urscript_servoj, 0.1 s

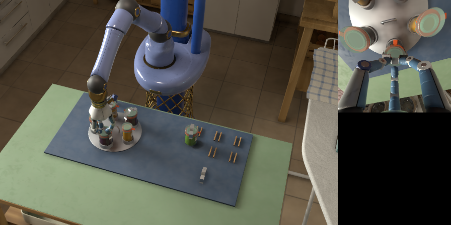R joints 16 39 10 88 -8 53 -45, 574 -79 119, 0 1 -100, 74 67 1, 19, tips 0 -19 146, 17 11 146, -12 7 144. Torso joints 536. Base. Camera 1719 542 1537, -67 -20 -72, -31 95 3
servoj([0.2810, 0.6834, 0.1823, 1.5387, -0.1334, 0.9325, -0.7908])
rq_move(221)
set_thumb([0.000, -0.019, 0.146])
set_index([0.017, 0.011, 0.146])
set_middle([-0.012, 0.007, 0.144])
set_torso([0.536])
set_base([0.000, 0.000, 0.0000])

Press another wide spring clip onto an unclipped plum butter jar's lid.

servoj([0.2823, 0.6885, 0.1816, 1.5379, -0.1342, 0.9285, -0.7924])
rq_move(226)
set_thumb([0.000, -0.018, 0.146])
set_index([0.016, 0.010, 0.146])
set_middle([-0.011, 0.007, 0.144])
set_base([0.000, 0.000, -0.0001])
